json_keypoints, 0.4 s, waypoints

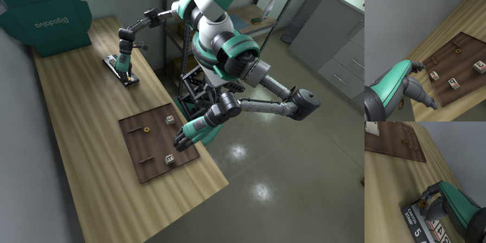R 512 -87 46, -1 0 -100, 65 76 0, 20, tips 14 29 124, 24 63 125, 7 63 124, -10 40 61, -21 40 55. L 383 416 176, 0 -1 -100, -100 1 0, 96, tips 15 12 123, 21 -106 124, 4 -106 125, -13 -107 122, -28 -104 102. Base. Camera 573 638 786, -27 -42 -86, -91 40 9
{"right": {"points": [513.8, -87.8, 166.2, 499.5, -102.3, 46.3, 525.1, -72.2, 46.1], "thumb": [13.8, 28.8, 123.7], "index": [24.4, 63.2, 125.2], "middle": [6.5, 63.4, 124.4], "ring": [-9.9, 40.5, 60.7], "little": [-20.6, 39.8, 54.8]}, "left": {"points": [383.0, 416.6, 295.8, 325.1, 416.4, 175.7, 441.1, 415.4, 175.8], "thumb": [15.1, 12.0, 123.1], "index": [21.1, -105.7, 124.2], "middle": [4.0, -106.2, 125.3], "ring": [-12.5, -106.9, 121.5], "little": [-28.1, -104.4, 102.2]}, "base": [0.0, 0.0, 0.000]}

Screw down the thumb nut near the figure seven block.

{"right": {"points": [512.7, -87.1, 165.4, 493.9, -88.6, 45.5, 530.9, -83.5, 45.4], "thumb": [13.7, 28.5, 123.9], "index": [24.3, 63.1, 125.2], "ring": [-9.8, 40.3, 60.5], "little": [-20.0, 39.7, 54.8]}, "left": {"points": [383.3, 416.3, 295.2, 325.3, 416.1, 175.2, 441.3, 416.3, 175.2]}, "base": [-0.1, 0.3, 0.000]}
